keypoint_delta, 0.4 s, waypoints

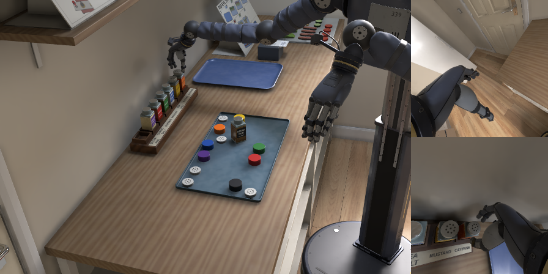R -178 871 1915, 0 100 0, -66 0 75, 51, tips 15 15 124, 24 82 125, 6 80 125, -10 41 59, -22 40 53. L 241 617 980, 0 100 0, 72 0 70, 96, tips 15 12 123, 21 -106 124, 4 -106 125, -13 -107 122, -28 -104 102. Base. Camera 1882, -4 54 84, 100 7 0

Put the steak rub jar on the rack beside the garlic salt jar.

R530469363503500508499501491t500500500i500498500m500500500r500501506l501499505 L500500500 B500500500
